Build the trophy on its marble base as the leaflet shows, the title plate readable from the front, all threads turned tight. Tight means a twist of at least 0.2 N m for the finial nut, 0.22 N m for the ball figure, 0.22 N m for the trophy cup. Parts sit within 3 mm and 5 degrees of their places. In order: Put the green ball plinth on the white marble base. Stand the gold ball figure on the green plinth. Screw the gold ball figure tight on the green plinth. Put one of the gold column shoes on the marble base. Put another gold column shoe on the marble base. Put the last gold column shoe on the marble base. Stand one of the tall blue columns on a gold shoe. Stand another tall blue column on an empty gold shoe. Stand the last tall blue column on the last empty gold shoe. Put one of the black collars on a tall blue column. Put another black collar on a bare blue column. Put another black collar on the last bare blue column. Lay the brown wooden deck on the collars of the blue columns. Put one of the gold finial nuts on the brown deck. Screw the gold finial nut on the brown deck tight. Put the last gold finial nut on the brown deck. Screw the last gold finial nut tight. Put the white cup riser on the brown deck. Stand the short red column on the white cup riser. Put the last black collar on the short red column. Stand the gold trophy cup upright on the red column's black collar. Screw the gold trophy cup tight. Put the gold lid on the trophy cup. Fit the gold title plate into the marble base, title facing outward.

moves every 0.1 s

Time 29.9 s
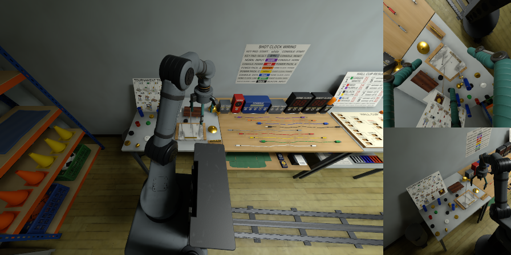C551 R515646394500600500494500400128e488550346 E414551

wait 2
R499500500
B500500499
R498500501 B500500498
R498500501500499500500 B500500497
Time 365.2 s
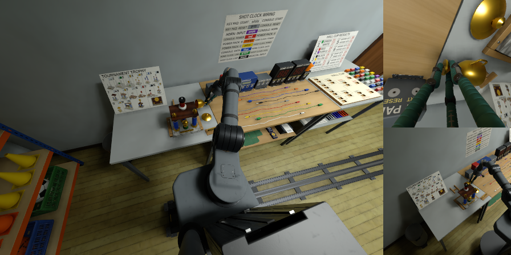C556 R532692442461592507481499402023e550605383 E483556

R500501500
R500503500
R500505500
R500505500
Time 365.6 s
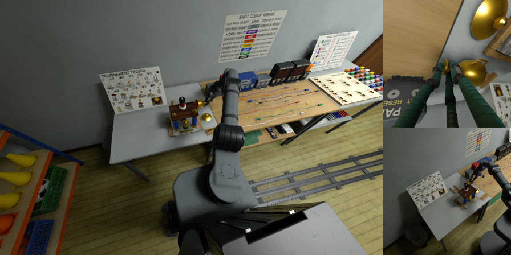C556 R532693442461592507481499402023e550606383 E483556

R500500500
hold
hold
hold
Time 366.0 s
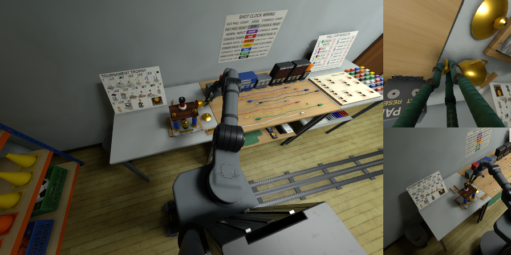C556 R532693442461592507481499402023e550606383 E483556

hold
hold
R500500500500500500513
hold
hold
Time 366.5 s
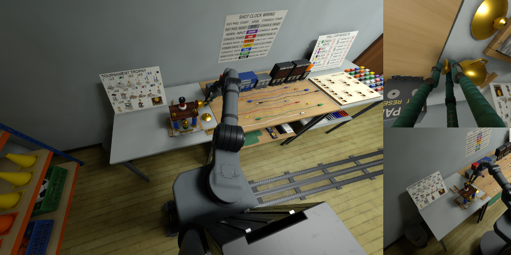C556 R532693442461592507481499402031e550606383 E483556

hold
R500499500
R504490499
R508479498500499500540
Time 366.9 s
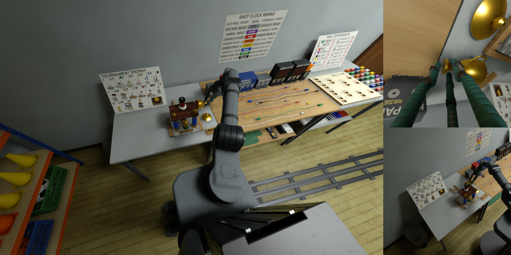C556 R533692442461592507481499402036e550604382 E483556

R505472497500500495540
R496471494500501489540
R481476492501501483540
R472483491501501479540
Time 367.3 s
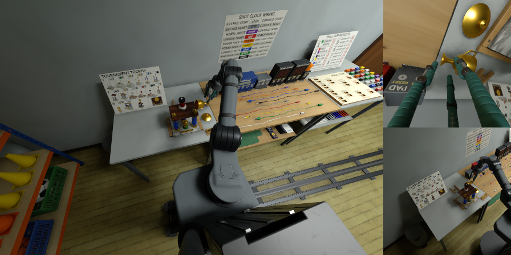C556 R531680440475596508480503402056e542587380 E483556

R467487491501501477540
R467488492501501476538
R467488492502501476500
R467488491502501476500
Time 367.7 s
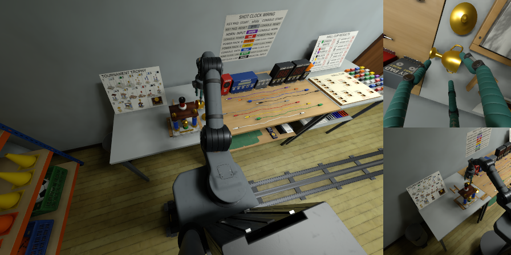C556 R518675436508599511481512403092e516577375 E483556

R469488492502501477500
R473490494502501479500
R483498497502501485500
R494507499501500491500
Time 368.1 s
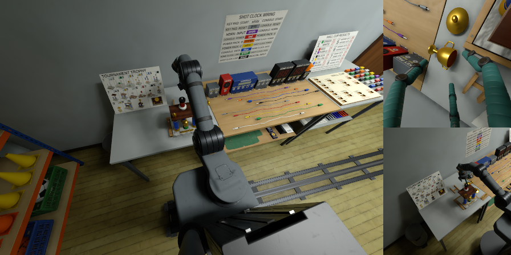C556 R507671434536592514484520403103e497579372 E483556

R500508500
hold
R499500500500500499500
hold
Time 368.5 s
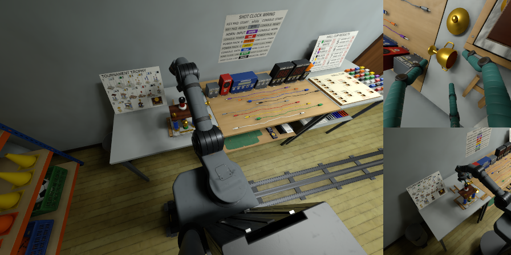C556 R507673434539591514485521403103e494582372 E483556

R500500501
hold
hold
hold
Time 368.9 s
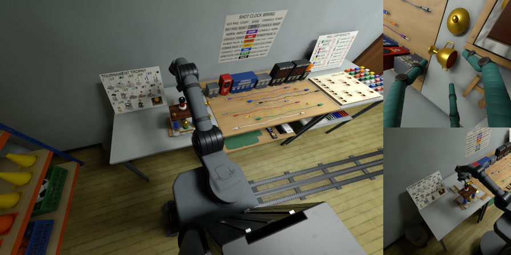C556 R507673434539591514485521403103e494582372 E483556

R505509499500499500500
R510518499500498500500
R512523501
R511524503
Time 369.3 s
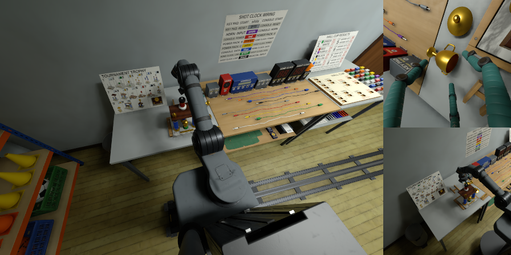C556 R510679434539591514487521403103e496584374 E483556

R511525504
R511525504
R509520503
R506513503
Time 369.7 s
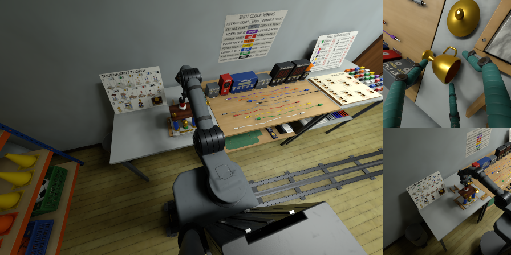C556 R515690435539591514487520403103e498591377 E483556

R503508502
R502506501
hold
hold
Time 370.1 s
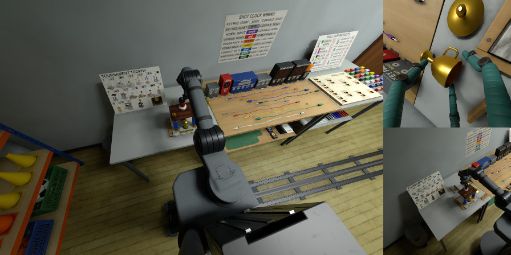C556 R516693436539591514487521403103e499593378 E483556

hold
R500500500500499500478
hold
hold
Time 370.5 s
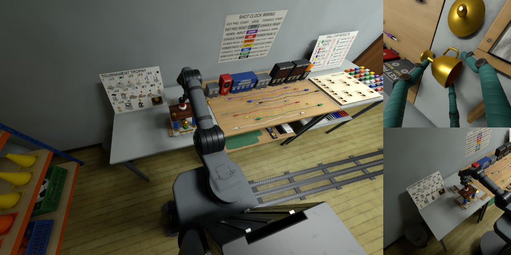C556 R516692436539591515488521403091e499592378 E483556

hold
hold
hold
hold
hold
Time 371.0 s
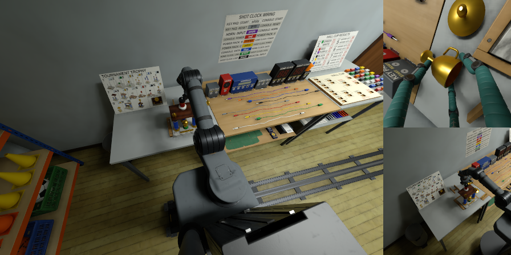C556 R516692436539591515488521403085e499592378 E483556

R500487500
R500472500
R500457499
R500450498
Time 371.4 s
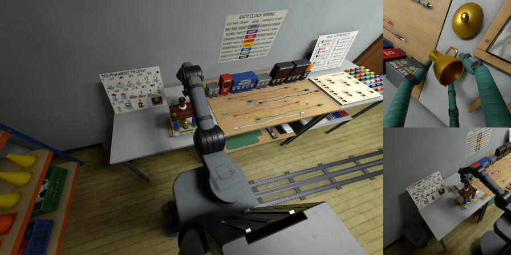C556 R516682436539591515488521403084e500585375 E483556

R500447499499501500500
R498448498498501502500
R493452491496500508500
R488456483493500514500
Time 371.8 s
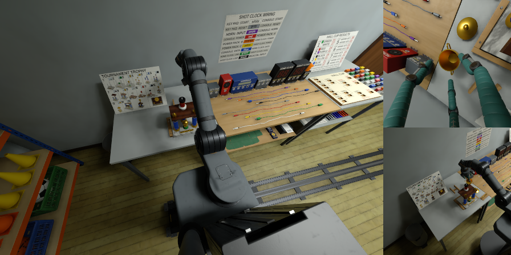C556 R514659434534593513487518403081e503573370 E483556

R488468483493500515500
R493486491
hold
hold
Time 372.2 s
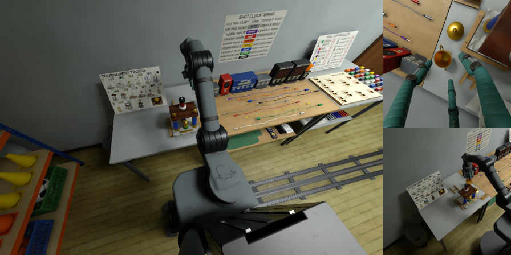C556 R511651430521598507485511402081e507567368 E483556

hold
hold
R502503502502513503509
R504506504504526506500
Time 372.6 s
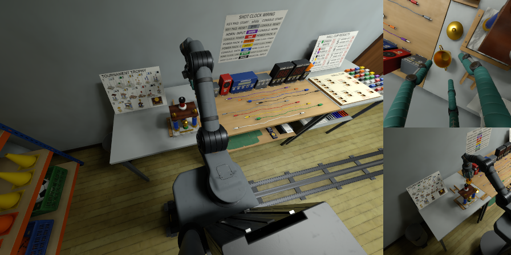C556 R511651430520598507477511403081e508568368 E483556

R506508505505534507500
R507508505504538507500
R507508505504539507500
R507509506504539507500
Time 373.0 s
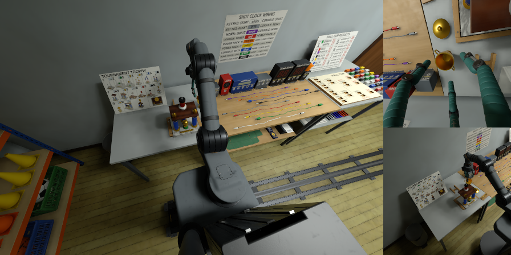C556 R514655432513599504429512431090e512572371 E483556

R506509506503539507500
R507508506502539507500
R507509506501540507500
R507510506500538506500
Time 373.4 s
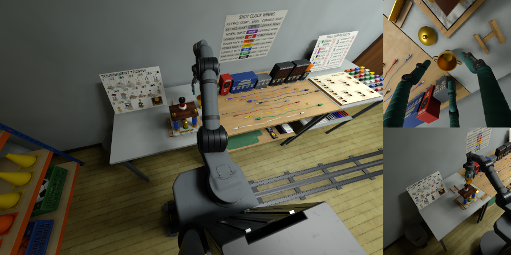C556 R517659434504600501401505484090e516578375 E483556

R505514505500529505500
R503516503500518503500
R500511501500509501500
hold
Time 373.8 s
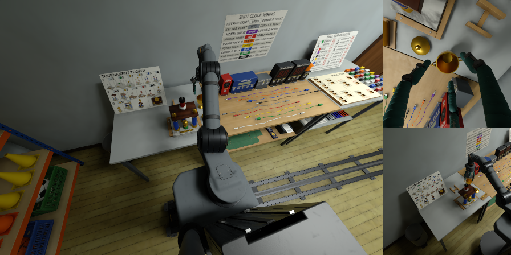C556 R518665436500600500401500516090e519583377 E483556

hold
R501499500
hold
hold
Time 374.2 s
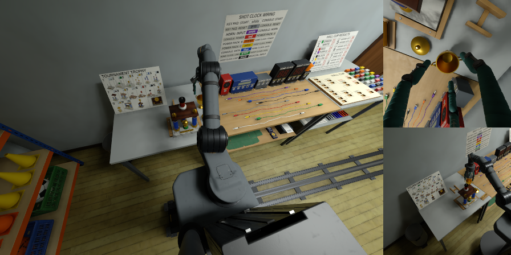C556 R518664436500600500401500516090e519583377 E483556

hold
R501512501
R501524502
R501527502
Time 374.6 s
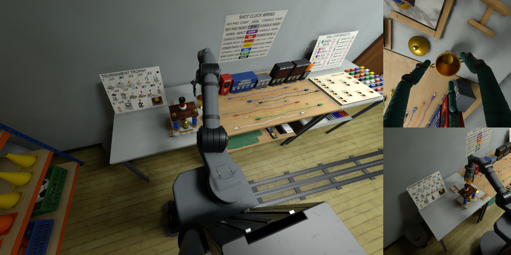C556 R519671436500600500401500516090e519585378 E483556

R500522501
R500515500
R500509500
hold
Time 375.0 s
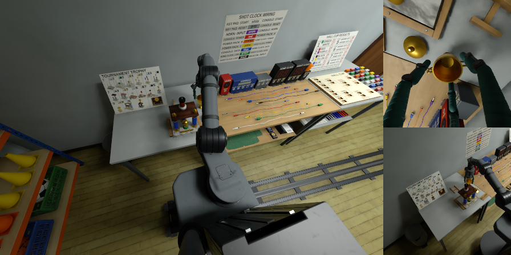C556 R519677436500600500401500516090e519588379 E483556

R500501501
hold
R500500500500500500479
hold
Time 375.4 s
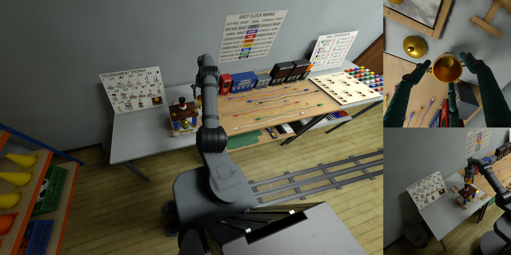C556 R519677436500600500401500516086e519589379 E483556

hold
hold
hold
hold
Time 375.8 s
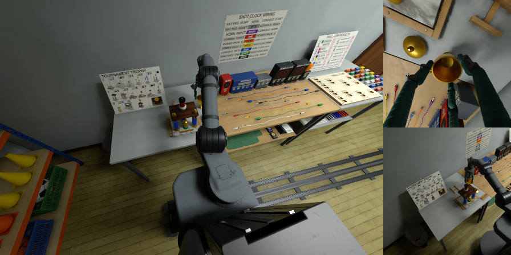C556 R519677436500600500401500516075e519589379 E483556

hold
hold
R500486500
R500471500
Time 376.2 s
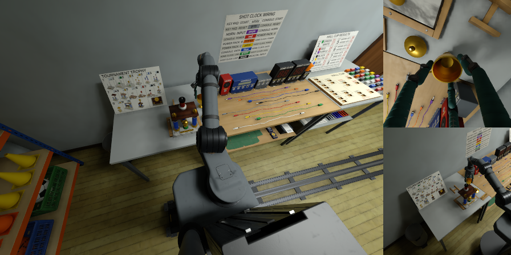C556 R519673436500600500401500516074e519587379 E483556

R500457499
R499450498500499500500
R495447494500493500500
R490450487499485500500
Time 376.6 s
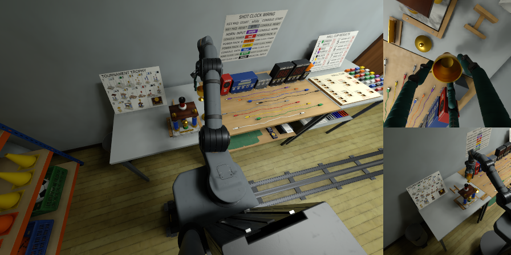C556 R517652435500600501400500508074e519578376 E483556

R482455478499475500500
R476460472499468500500
R474462469499464500500
R474463468499463500500
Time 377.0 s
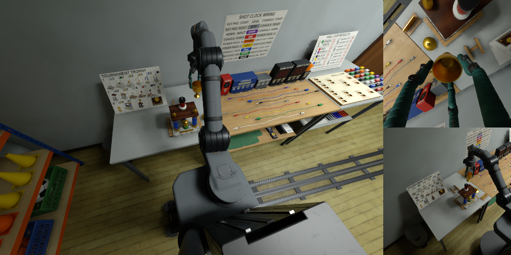C556 R508634423500600501408500461074e516563366 E483556

R474463468499463499500
R474463468499463499500
R473463468499463500500
R474463468499463500500
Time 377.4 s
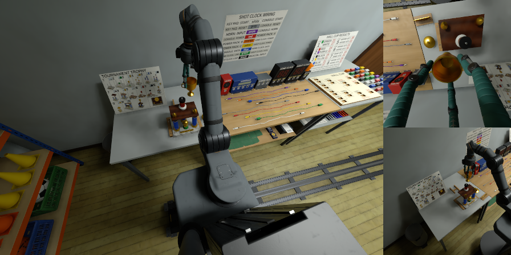C556 R496618410500600501442501418074e512553354 E483556

R475463469499463500500
R475465470499464500500
R478476474499469500500
R482488479499475499500
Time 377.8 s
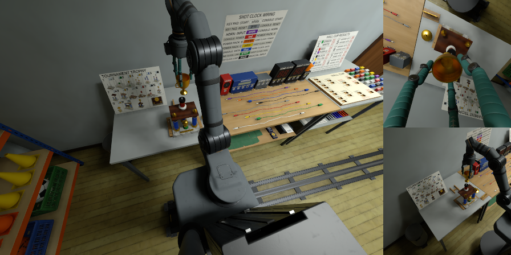C556 R487605398499600501488501401074e508548346 E483556

R489504487499485500500
R495515494499493500500e497496491
R499513498
hold
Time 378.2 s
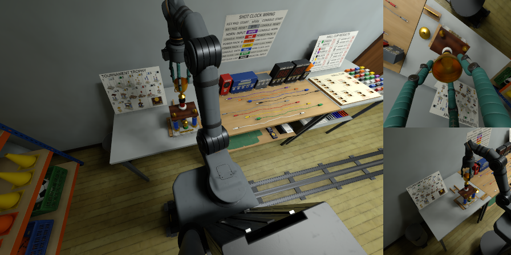C556 R485610396500600500498500400074e507547342 E483556

hold
hold
hold
R499500500
hold
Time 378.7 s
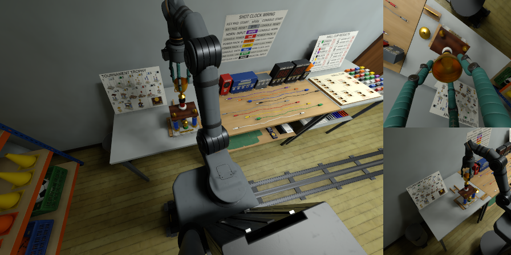C556 R484610396500600500498500400074e507546342 E483556

hold
hold
R500501500
R500503500499500499500
R499504499
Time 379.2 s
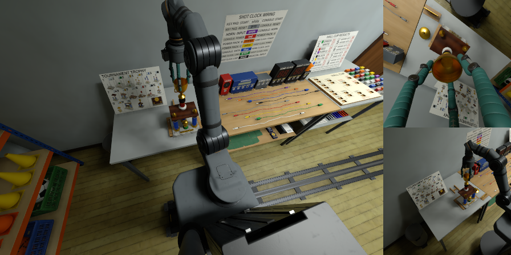C556 R484610396500600499498499400074e506547343 E483556

R499504500
R499504500
R500504499
R500504500
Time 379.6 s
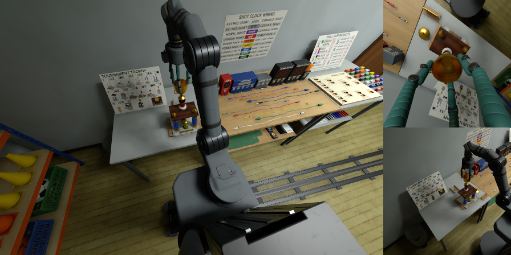C556 R484612396501600499498499400074e506547342 E483556

R500505500
R500505500
R500504500
R500503499
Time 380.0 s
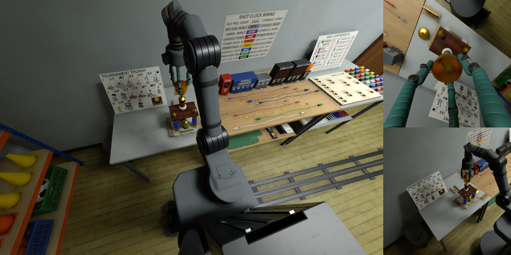C556 R484614396500600499498499400075e506547342 E483556

R500500500
hold
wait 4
R499500499499499500510
R499500499499499500509
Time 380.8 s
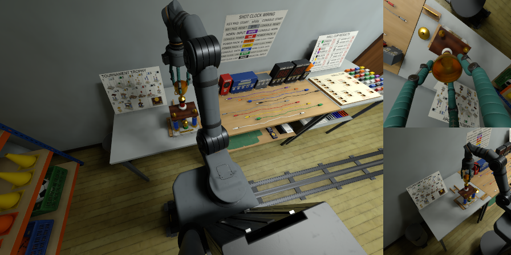C556 R484614396500600499499499400076e506547342 E483556

R499500499500500500500
hold
R500497500500499500500
R500488501500494500500
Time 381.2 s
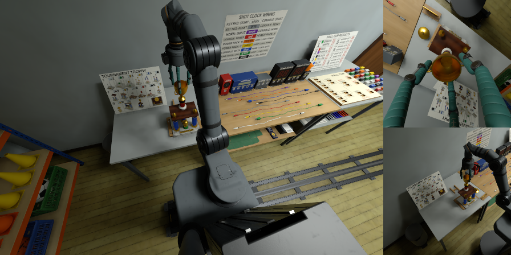C556 R484613395500600499500499400084e506547342 E483556

R500481500500487500507
R501482500500477500500
R501487500500468500500
R501493500500464500500
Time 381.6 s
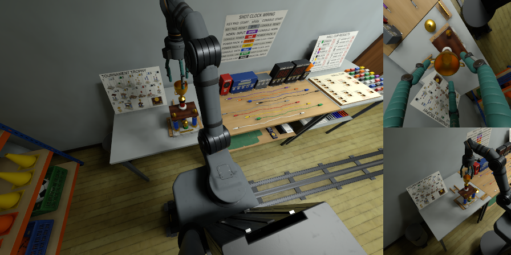C556 R484606395500600500538500408091e507547344 E483556

R500497499500464500500
R501498500500464500500
R500499500500466500500
R500501500500472500500
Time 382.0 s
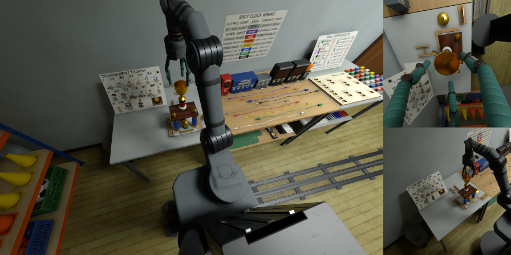C556 R484605395500600500579500439091e508548344 E483556

R500502499500481500500
R500501499500491500500
hold
hold
hold
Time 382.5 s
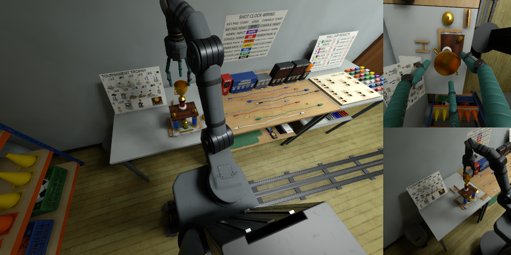C556 R484606395500600500586500449091e509547344 E483556

hold
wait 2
R501506501500502500500
R501512502500503500500
R501514501
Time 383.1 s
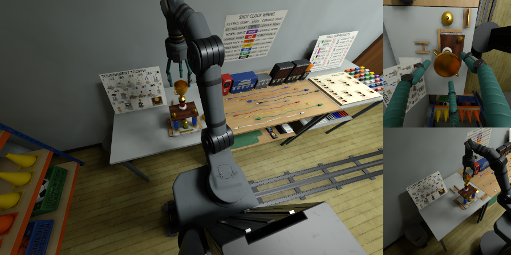C556 R484608396500600500585500447091e509547344 E483556

R500512500500501501500
R500507499
hold
hold
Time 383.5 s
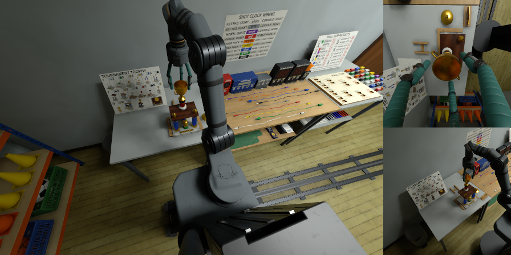C556 R484612395499600500584500446091e510547343 E483556

R500499501500500500480
hold
R500500500
hold
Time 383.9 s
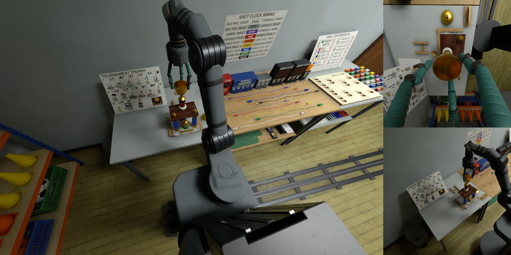C556 R485612396499600500584500446080e510547343 E483556

hold
hold
R500500500500504500500
R500500500500523500500
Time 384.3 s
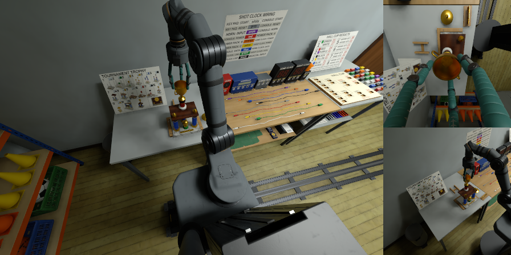C556 R484612396499600500583500445074e510547343 E483556

R500500500500543500500
R500500500500552500500
R501500501500554500500
R501500501500554500500
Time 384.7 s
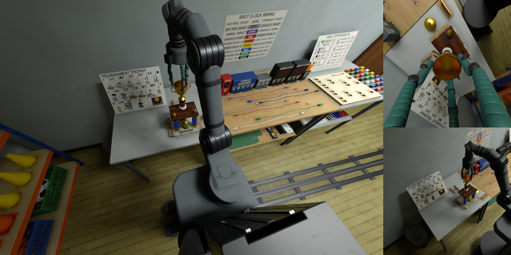C556 R484612396500600500525500403074e508546342 E483556

R501500501500554500500
R501500501500554500500
R501500501500554500500
R501500501500554501500
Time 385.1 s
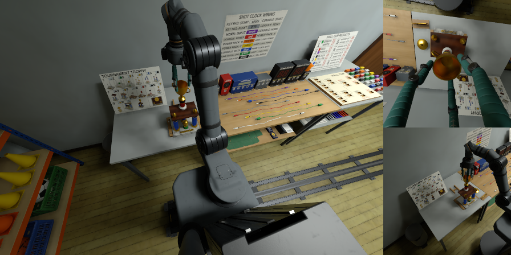C556 R484612396500600500446501416074e506546341 E483556

R501500501500554501500
R501500500500554501500
R501500500500554501500
R501500500500554501500
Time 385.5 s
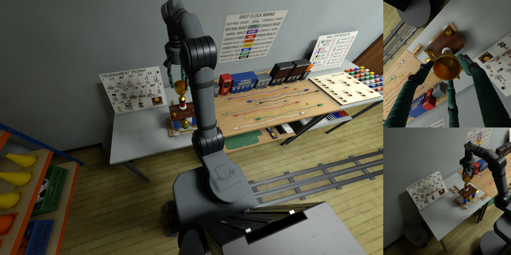C556 R484612396500600500402500482074e504546340 E483556

R501500500500554501500
R501500500500554501500
R501500500500554501500
R501500500500554501500
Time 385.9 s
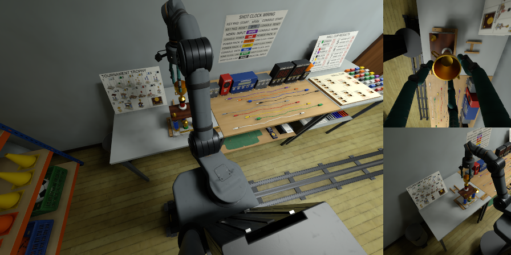C556 R484612396500600500420500560074e501547340 E483556

R501500500500554501500
R501500500500554500500
R501500500500554500500
R501499500500554500500
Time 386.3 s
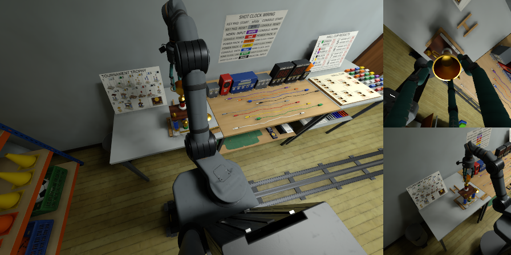C556 R484612396500600500489500599074e499548339 E483556

R501499500500554500500e491505499
R501499500500554500500
R501499500500554500500
R501499500500554500500
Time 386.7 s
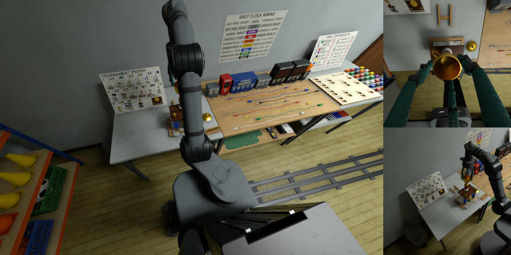C556 R485612396500600500565500576074e496550339 E483556

R501499500500554500500
R501499500500554501500
R501499500500550501500
R501499500500531501500
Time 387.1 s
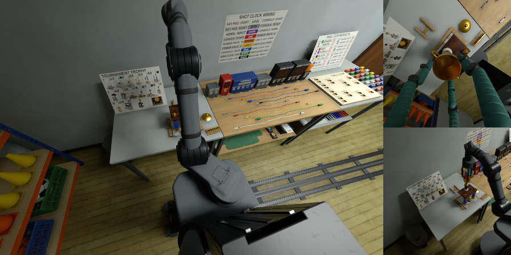C556 R485612396500600500600500506074e494551339 E483556

R501499500500511500500
hold
hold
R501499500500499500510
